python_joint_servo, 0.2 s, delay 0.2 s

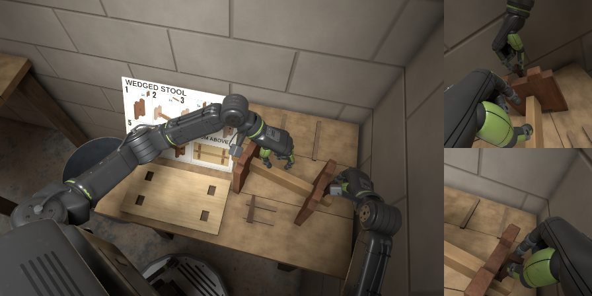R joints 57 35 -38 78 65 -69 12, 625 -190 223, -3 31 -95, 95 29 7, 0, tips 16 38 124, 16 57 125, 6 45 63, -10 43 56, -22 41 51. L joints 63 14 -43 83 69 -76 -7, 546 -37 271, -5 -22 -97, -51 84 -16, 19, tips 15 -23 125, 15 -71 126, 6 -43 74, -10 -40 66, -21 -39 60. Torso joints 475. Base. Camera 203 -159 1036, 33 32 -89, 67 -74 -2
right.servo_j([0.996, 0.608, -0.656, 1.365, 1.138, -1.203, 0.214])
right.gripper.move(0.000)
right.move_thumb(0.016, 0.038, 0.124)
right.move_index(0.016, 0.057, 0.125)
right.move_middle(0.006, 0.045, 0.063)
right.move_ring(-0.010, 0.043, 0.056)
right.move_little(-0.022, 0.041, 0.051)
left.servo_j([1.098, 0.237, -0.753, 1.440, 1.208, -1.328, -0.114])
left.gripper.move(0.019)
left.move_thumb(0.015, -0.023, 0.125)
left.move_index(0.015, -0.071, 0.126)
left.move_middle(0.006, -0.043, 0.074)
left.move_ring(-0.010, -0.040, 0.066)
left.move_little(-0.021, -0.039, 0.060)
torso.move(0.475)
base.move(0.000, 0.000, 0.000)

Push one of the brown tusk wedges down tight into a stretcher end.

right.servo_j([0.968, 0.623, -0.649, 1.402, 1.131, -1.169, 0.199])
right.move_thumb(0.016, 0.057, 0.116)
right.move_index(0.020, 0.037, 0.116)
right.move_middle(0.006, 0.045, 0.064)
right.move_ring(-0.011, 0.042, 0.056)
right.move_little(-0.021, 0.041, 0.051)
left.gripper.move(0.020)
left.move_middle(0.006, -0.044, 0.074)
left.move_little(-0.021, -0.039, 0.059)
